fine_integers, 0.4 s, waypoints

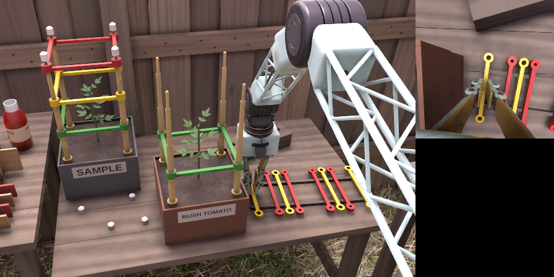R 482 -853 35, 0 0 -100, -90 -43 0, 11. Base. Camera 289 210 1000, 26 -77 -58, -95 -33 1
48198,-85330,3462,-26573,16746,-70,1135,0,0,0

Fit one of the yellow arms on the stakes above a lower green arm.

48196,-85327,4154,-26576,16748,-80,0,-5,-2,-1
